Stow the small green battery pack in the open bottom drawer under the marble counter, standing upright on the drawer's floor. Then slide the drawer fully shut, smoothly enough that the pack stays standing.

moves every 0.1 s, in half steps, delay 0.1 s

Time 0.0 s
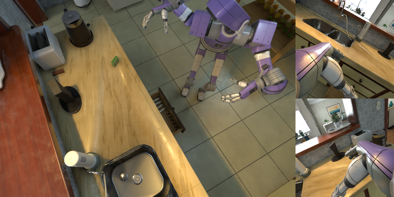C566 R503668425476562425404496528096t515488623i521606624m504606625r487607622e515680512 L600710357428556541545493589096t515512623i521394624m504394625r487393622e684746376

hold
R498500498
R495500493500496502500
R488498486500492502500e482516485
R480498478499488504500e471528472
R467500470499486506500e462540463
R455504467499484506500e459554458
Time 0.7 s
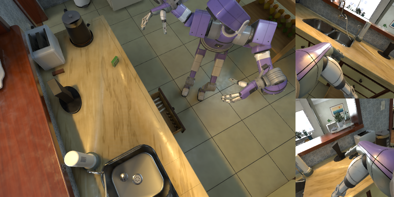C566 R500667422479562424403494522096t515488623i521606624m504606625r487607622e512684509 L600710358428556541545493589096t515512623i521394624m504394625r487393622e684746376

R441514469499486506500e456570453
R423526476497490504500e459584456
R405542487498494502500e465598459
R390562502500500500500e474608467
R381584519503506496500e486616475 Le500500500
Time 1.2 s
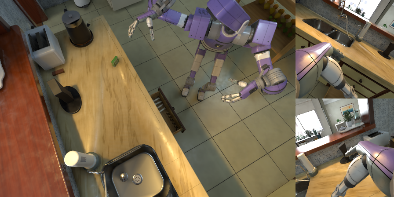C566 R482673415486560422401491511096t515488623i521606624m504606625r487607622e501704497 L600710357428556541545493589096t515512623i521394624m504394625r487393622e684746376

R375610538507514495500e499620484
R380626557511520494500e511616494
R389638573516522491500e521606506
R407642585518522489500e528594511
R427636590521522488500e533580520
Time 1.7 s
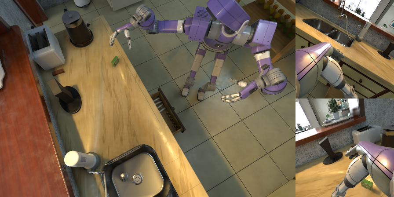C566 R447707430480569431403496524096t515488623i521606624m504606625r487607622e504740495 L600710357428556541545493589096t515512623i521394624m504394625r487393622e684746376

R445622588520520489500
R464598577518516491500
R479570557514512492500
R490538531509508496500
R496512509
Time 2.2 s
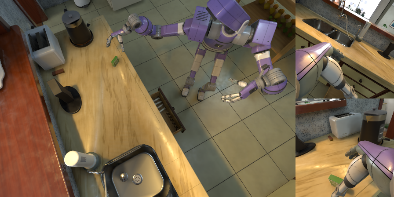C566 R436734449478580444407500537096t515488623i521606624m504606625r487607622e510752499 L600710358428556541545493589096t515512623i521394624m504394625r487393622e684746376

hold
hold
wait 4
R502498498
hold
R500500500
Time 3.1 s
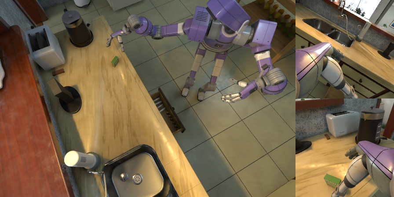C566 R436735451477581446408500539096t515488623i521606624m504606625r487607622e510752499 L600710358428556541545493589096t515512623i521394624m504394625r487393622e684746376

hold
R498504498t500503501i500497501m500497500r500497500
R498514489500504500500t500508501i500492501m500491500r500491500
R495528481500508500500t500512501i500489501m500488500r500488500
R491542472500512500500t500512500i500488500m500488500r500488500
R489550470500512500500t500512500i500489500m500488500r500488500
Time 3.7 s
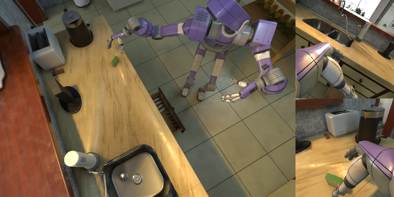C566 R435738448476581447409500541088t515495624i521598626m504599625r488599622e511753498 L600710358428556541545493589096t515512623i521394624m504394625r487393622e684746376

R491548472500510500500t500512500i500489500m500488500r500488500
R492544478500508500500t500514500i500488500m500488500r500488500
R493540482t500511500i500489500m500489500r500489500
R493538484498502500500t500505500i500498500m500499500r500495500
R494536487t500499500i500499500m500498500
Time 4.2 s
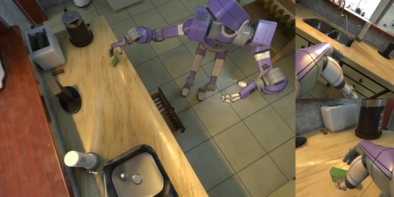C566 R432751442471581449413500549051t515514624i521580625m504580625r488580622e512757496 L600710357428556541545493589096t515512623i521394624m504394625r487393622e684746376

R496526491t500502500i500495500m500495500r500495500
R497514495t500503500i500495500m500495500
Rt500504500i500495500m500495500r500495500
Rt500504500i500494500m500495500r500495500
Rt500504500m500495500r500495500
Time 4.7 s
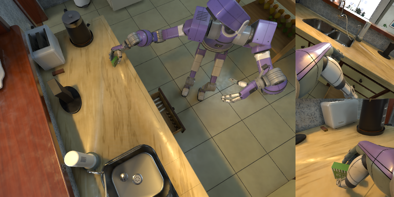C566 R431756440471581449413500549042t515518624i521575626m504575625r488574622e514759496 L600710357428556541545493589096t515512623i521394624m504394625r487393622e684746376

Rt500504500i500494500m500495500r500495500
Rt500504500i500494500m500495500r500495500
Rt500504500i500494500m500495500r500495500
Rt500505500i500494500m500495500r500495500
Rt500505500i500494500m500495500r500495500
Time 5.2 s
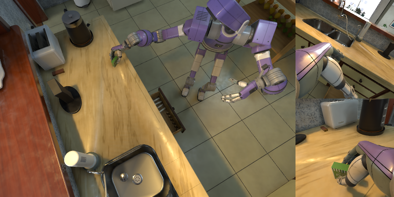C566 R431756440471581449413500549028t515523624i521566626m504567625r488566622e514759496 L600710357428556541545493589096t515512623i521394624m504394625r487393622e684746376

Rt500505500i500494500m500495500r500495500
Rt500505500i500494500m500495500r500495500
Rt500505500i500498500m500495500r500495500
Rt499500500i500499499m500495500r500500499
Rt500504499i500495499m500499500r500499499
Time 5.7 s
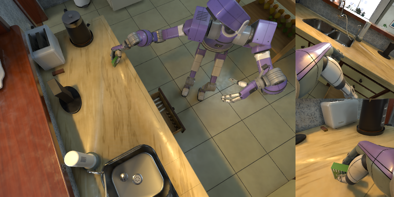C566 R431756440471581449413500549017t515528625i521560626m504560626r488559622e514759496 L600710358428556541545493589096t515512623i521394624m504394625r487393622e684746376

Rt500512496i500490497m500498498r500498499
Rt501521494i499487496m500496498r500499500
Rt502525492i499485495m500494497r500498499
Rr500497499
Ri499485494
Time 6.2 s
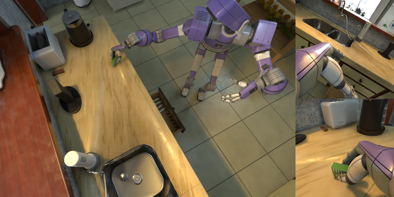C566 R431756440471581449413500549015t515529625i521559626m504559625r487559621e514759496 L600710357428556541545493589096t515512623i521394624m504394625r487393622e684746376

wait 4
R500502502
hold
hold
R500498502
R500482500
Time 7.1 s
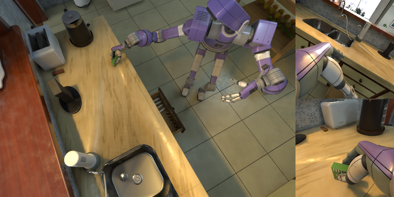C566 R431756440471581449413500549015t516529625i521558626m504559625r487558621e514759496 L600710357428556541545493589096t515512623i521394624m504394625r487393622e684746376

R502462498
R514438492500494502500e482470501
R532430483500488500500e481468503
R558448472500478500500
R581474460500468500500
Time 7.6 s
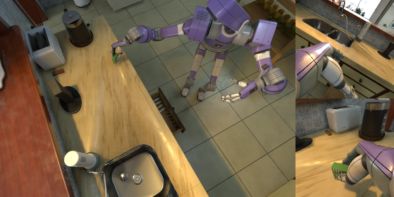C566 R436744437474581447410500543015t516529625i521558626m504559625r487558621e510754496 L600710358428556541545493589096t515512623i521394624m504394625r487393622e684746376

R588492453500464500500
R592500452500464500500
R592502452500464498500
R595502450500462498500e509514504
R595502450500462500500t501523492r501497499
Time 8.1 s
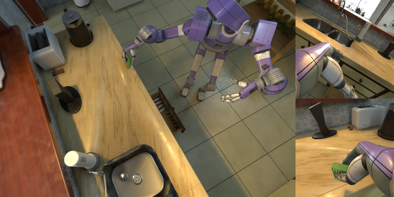C566 R464742423494581441400500509015t516529625i521558626m504559625r487558621e513759496 L600710357428556541545493589096t515512623i521394624m504394625r487393622e684746376

R593502450500462500500
R593502450500462498500
R595502450500462498500
R593502450498462498500
R593500450498462498500
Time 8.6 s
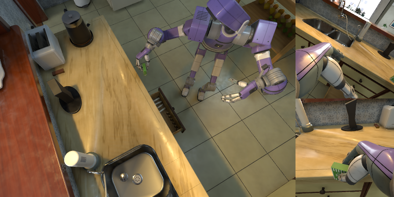C566 R488742411512581443402499478014t516529625i521559626m504559625r488558621e514760494 L600710357428556541545493589096t515512623i521394624m504394625r487393622e684746376

R593500450500464500500
R593502448500464500500
R591506446498462498500
R587510445498462498500
R580520439498462498500
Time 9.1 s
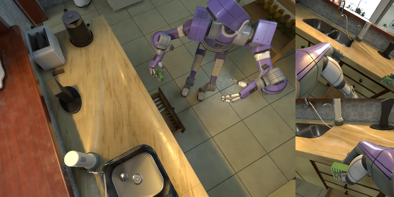C566 R515744396533581452417500444014t516529625i521559626m504559625r488558621e510757487 L600710358428556541545493589096t515512623i521394624m504394625r487393622e684746376

R573528436498462500500
R566540431500462500500
R558548429500464498500
R551558424498464498500
R542562424498466500500
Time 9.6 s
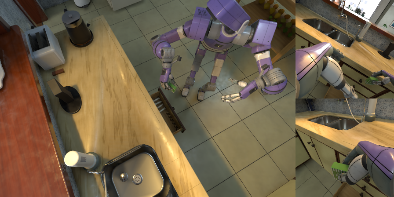C566 R531754380546581465438501421014t516529625i521559626m504559625r488558621e509757479 L600710357428556541545493589096t515512623i521394624m504394625r487393622e684746376

R535562429498468500500
R530554438498472500500
R523542453498480500500
R514526468498488500500
R507514483498494500500
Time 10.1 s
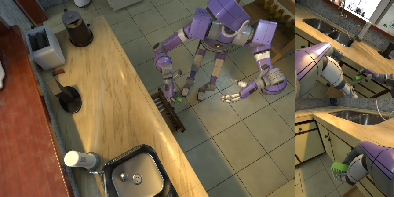C566 R540768364554581477461500408014t516529625i521559626m504559625r488558621e515763465 L600710357428556541545493589096t515512623i521394624m504394625r487393622e684746376

Rt500523492
hold
hold
R500502500 L500502500
R500508500e502510498 L500508500e502508500
